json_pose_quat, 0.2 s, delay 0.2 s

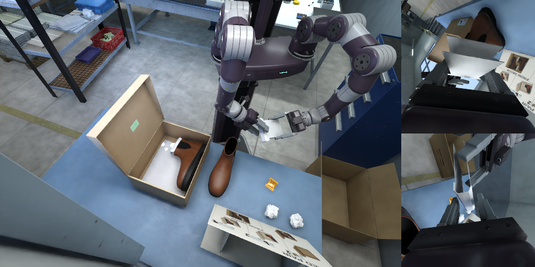R 363 -71 1044, 31 77 -56, 29 49 82, 43. L 341 8 1018, -4 -93 -36, 91 12 -40, 83. Base. Camera 834 -450 1727, -58 13 -80, 17 99 4
{"right": {"position": [0.363, -0.071, 1.044], "rotation": [0.069, 0.206, 0.859, 0.463], "gripper": 0.043}, "left": {"position": [0.341, 0.008, 1.018], "rotation": [0.291, 0.455, 0.689, -0.484], "gripper": 0.083}, "base": [0.000, 0.000, 0.000]}

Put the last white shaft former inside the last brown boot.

{"right": {"position": [0.362, -0.072, 1.044], "gripper": 0.037}, "left": {"gripper": 0.082}}
